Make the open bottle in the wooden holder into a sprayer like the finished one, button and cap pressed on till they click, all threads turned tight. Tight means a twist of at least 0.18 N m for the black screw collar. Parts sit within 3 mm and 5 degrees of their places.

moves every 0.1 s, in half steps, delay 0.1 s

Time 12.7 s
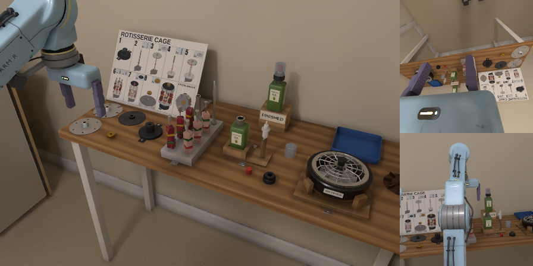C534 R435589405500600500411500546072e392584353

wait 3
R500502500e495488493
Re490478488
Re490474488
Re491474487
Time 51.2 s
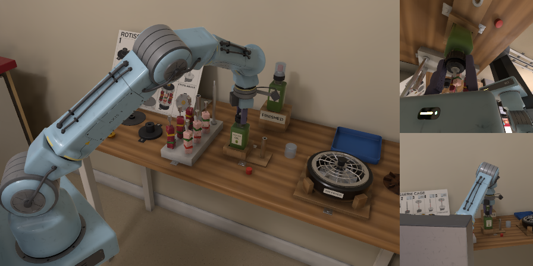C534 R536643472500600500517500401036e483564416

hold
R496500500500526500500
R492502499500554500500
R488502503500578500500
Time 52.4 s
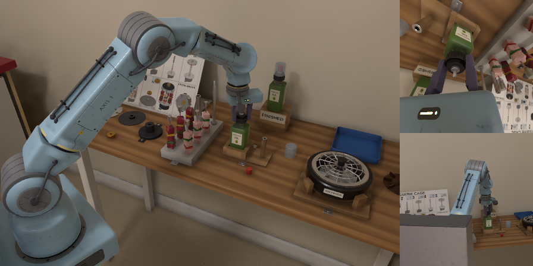C534 R530643476500600500400499500036e473560428

R506504517502610500500
R510504515500610500500
R513504513500610500500
R515504512500610500500
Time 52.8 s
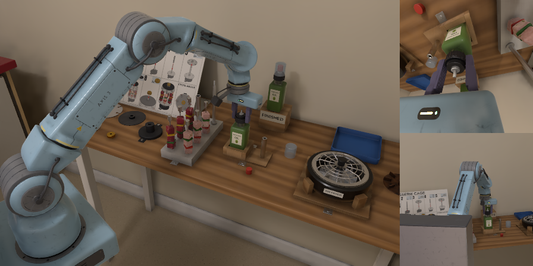C534 R532643480500600500433500575036e470562435

R517504508500610500500
R520504504500612500500
R520504500500612500500
R521506496500610500500
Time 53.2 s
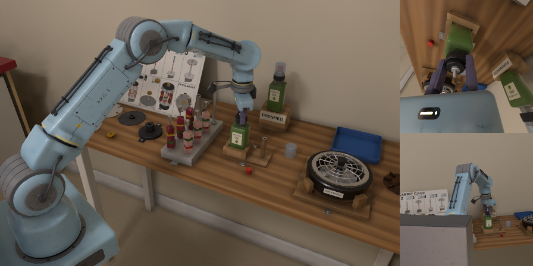C534 R535643481500600500512500599036e468565442

R519506492500612500500
R517506490500610500500
R513506487500608500500
R512506485500610500500
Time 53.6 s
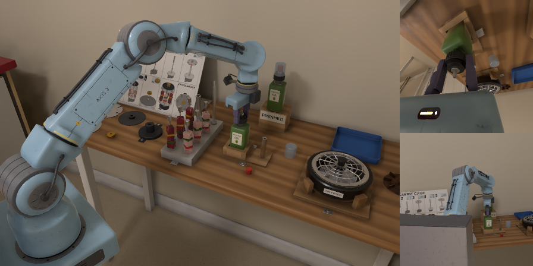C534 R539643479500600500582500557036e467569447

R508506483500610500500
R506506481500612500500
R500506480500610500500
R498506482500602498500
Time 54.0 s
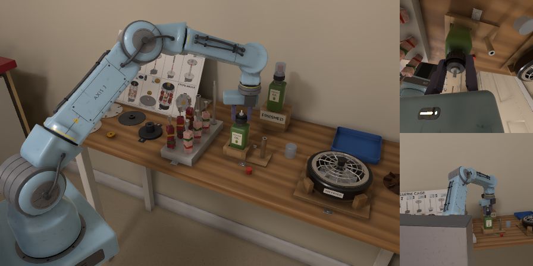C534 R539643475499600500597501475036e464571452

R497506486500580498500
R497506490500562500500
R499506492500548500500
R497506494498540500500
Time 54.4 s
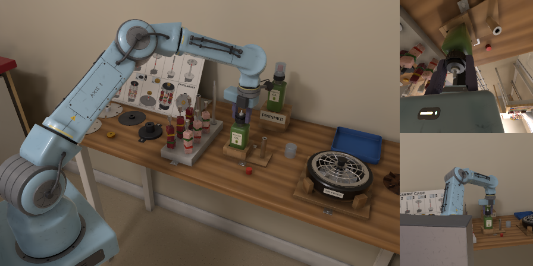C534 R538643473499600501573501431036e461572455

R497506494498536500500
R497506494498536500500
R497506494498536500500e493502507
R497506494498536500500
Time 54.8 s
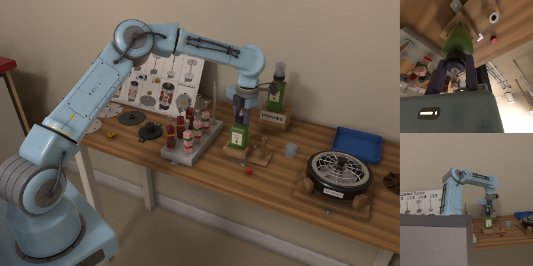C534 R537643473500600500551500414036e460572457

R497506494500536500500
R497506494498532500500
R500500500500500500500
hold
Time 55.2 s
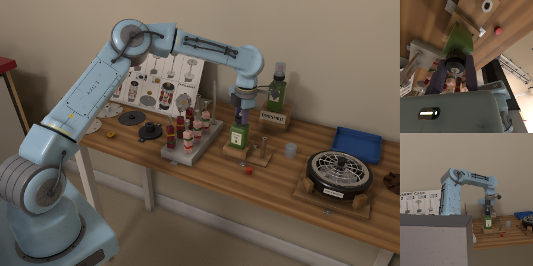C534 R537643473500600501537501407036e458572458

hold
hold
hold
R500500500500500500511
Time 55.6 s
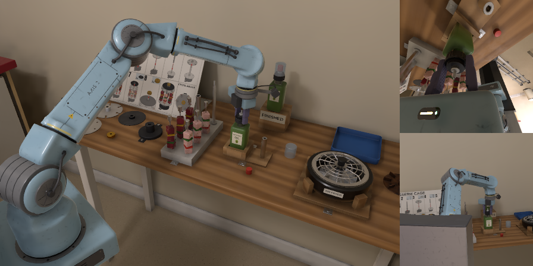C534 R537643473500600501539501408036e459572458

hold
hold
hold
hold
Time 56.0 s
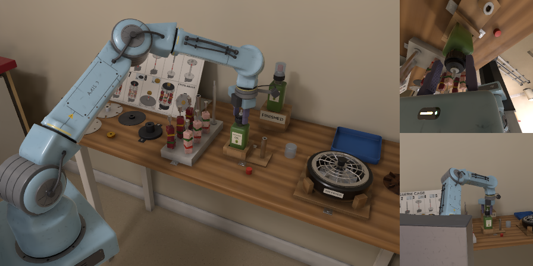C534 R537643473500600501539501408047e459572458

R500484498
R502460496
R501446492500498500500
R497448490500496500484
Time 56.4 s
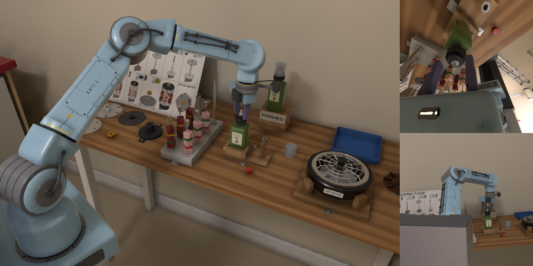C534 R537636472500600501540501408047e458569456

R491466475500494500500
R485494454500490500500
R486522440500482500500
R495546435500476500500
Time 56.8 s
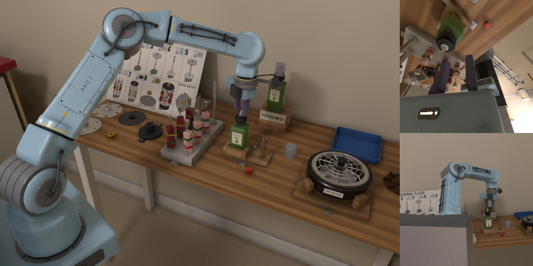C534 R534633463500600501548501412031e455563452

R506564438498472500500
R516572447498470500500
R522580460500470500500
R530586467500472500500
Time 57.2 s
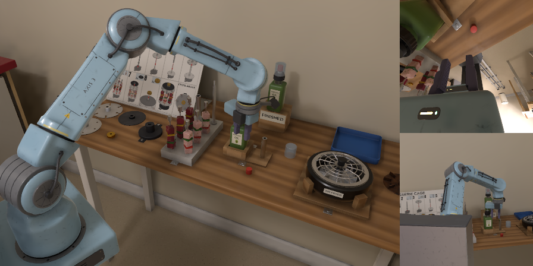C534 R537649451500600501566500425031e462565449

R529584477498476500500
R522578486500480500500
R513560493500486500500
R506538499500492500500
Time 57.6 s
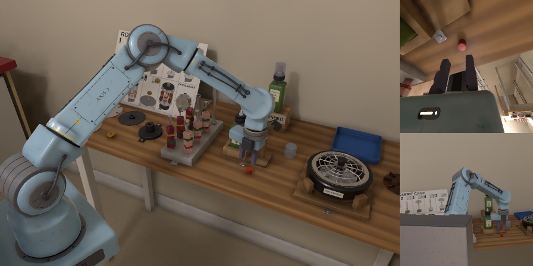C534 R542666447499600500577500436031e471574448

R502518502
R500508500
hold
R500500500
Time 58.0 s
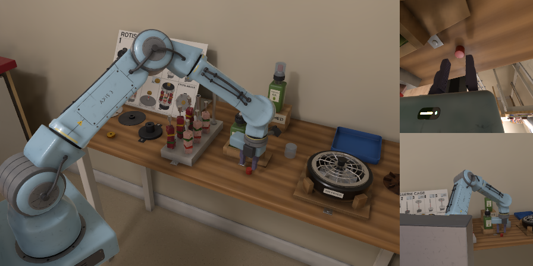C534 R542668447500600500578500437031e472576449

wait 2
R500514502
R500528502
R500528502
R498518502
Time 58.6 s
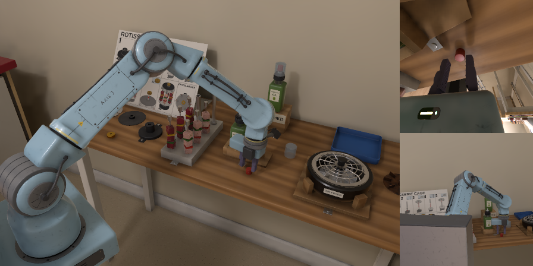C534 R542672448499600500578500437031e473578449

R498510502
R498506502
hold
hold
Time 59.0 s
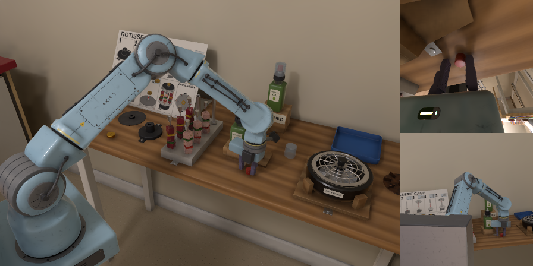C534 R542674448500600500578500437031e473579450

R500500500500500500469
hold
hold
hold
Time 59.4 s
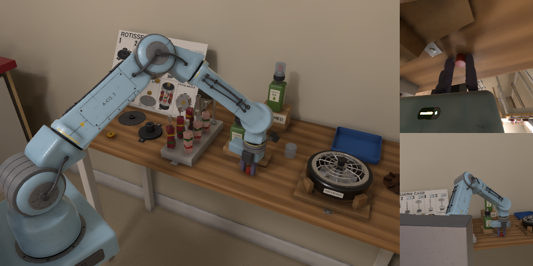C534 R542674448500600500578500437018e473579450

hold
hold
hold
hold
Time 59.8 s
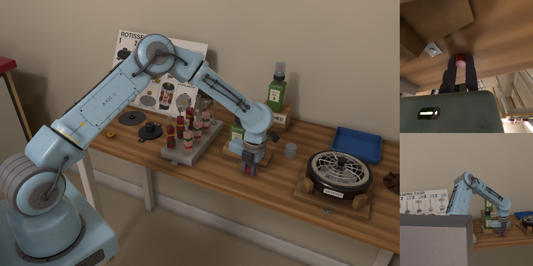C534 R542674448500600500578500437018e473579450

R500474500
R500446502
R497424510
R496412520
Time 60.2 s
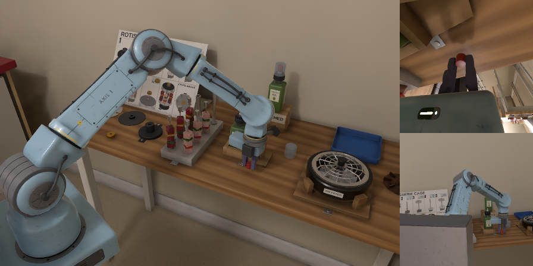C534 R542664449500600500578500437018e470573449

R495406532
R494410538
R491416547
R490418553
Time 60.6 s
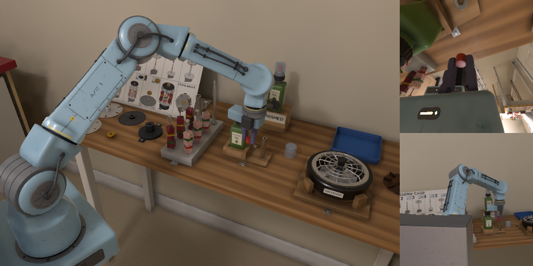C534 R540644457500600500578500437018e463566448

R490424557
R490430561
R488448557
R491472545
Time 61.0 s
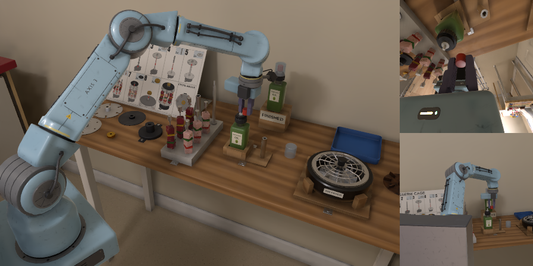C534 R538629470500600500578500437018e460565450

R495498530
R498514518
R499514508
R500510502
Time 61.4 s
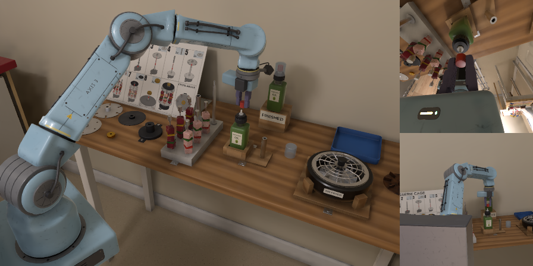C534 R537630475500600500578500437018e460566452

hold
hold
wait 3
R498502500
R496506502
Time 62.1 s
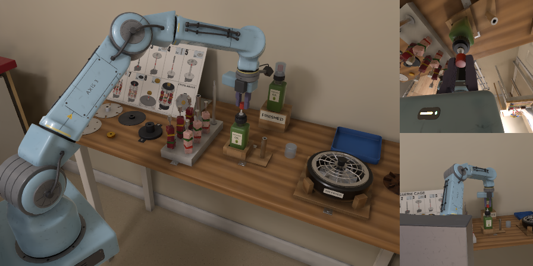C534 R537631475500600500578500437018e459567452

R496508504
R498510502
R500512500
R500512500
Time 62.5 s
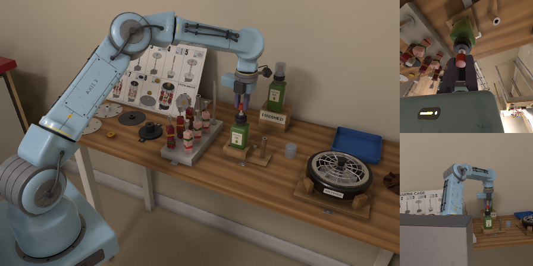C534 R536632475500600500578500437018e459567453

R500512500
R500510500
R500510500
R500514500
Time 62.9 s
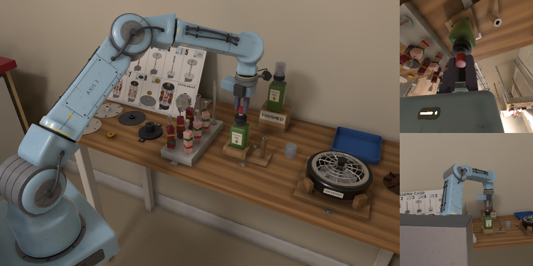C534 R536635475500600500578500437018e459567453

R500518500
R500500500500500500500
hold
hold
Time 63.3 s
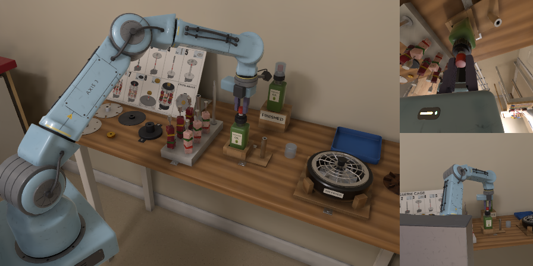C534 R536635475500600500578500437018e459567453

hold
hold
hold
R500500500500500500511
hold
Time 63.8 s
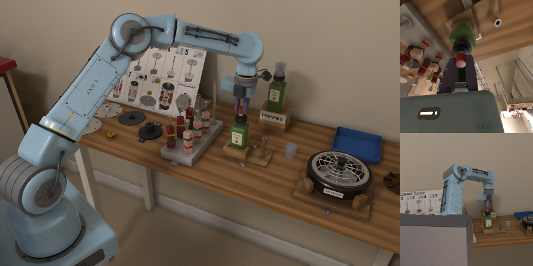C534 R536635475500600500578500437018e459567453

hold
hold
R500500500500500500521
R502482498
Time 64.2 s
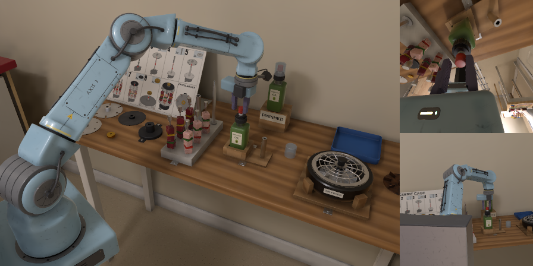C534 R536635475500600500578500437031e459567453

R508462497
R529462493502504496500
R553480489505508492500
R576502488509512489500
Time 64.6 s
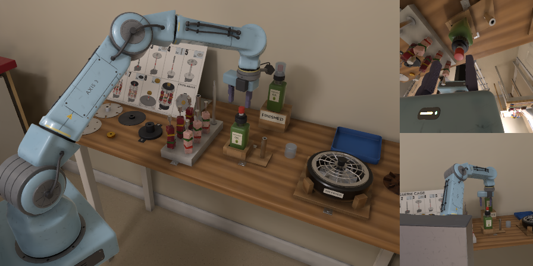C534 R541628474502600501576499435050e463568450

R590520485514516485500
R594538484518520484500
R592548485518520484500
R586554487516516486500
